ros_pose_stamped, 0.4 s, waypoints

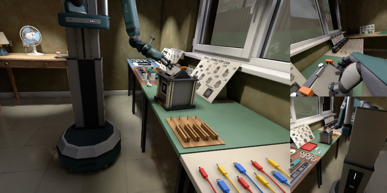R 447 529 948, -7 76 -64, 100 9 0, 49, tips 15 16 124, 24 78 126, 6 83 126. Base. Camera 1276 215 1095, -91 21 -36, 20 98 5
pose: {position: {x: 0.4467, y: 0.5294, z: 0.9481}, orientation: {x: -0.611, y: -0.669, z: -0.286, w: 0.312}}
gripper: {position: 0.0494}
thumb: {thumb_x: 0.0149, thumb_y: 0.0160, thumb_z: 0.1244}
index: {index_x: 0.0241, index_y: 0.0777, index_z: 0.1257}
middle: {middle_x: 0.0058, middle_y: 0.0831, middle_z: 0.1257}
base: {forward: 0.0000, left: 0.0000, turn_left: 0.000}

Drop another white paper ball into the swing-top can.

pose: {position: {x: 0.3976, y: 0.5324, z: 0.9802}, orientation: {x: -0.571, y: -0.734, z: -0.245, w: 0.273}}
gripper: {position: 0.0701}
thumb: {thumb_x: 0.0149, thumb_y: 0.0039, thumb_z: 0.1242}
index: {index_x: 0.0240, index_y: 0.0894, index_z: 0.1255}
middle: {middle_x: 0.0068, middle_y: 0.0893, middle_z: 0.1256}
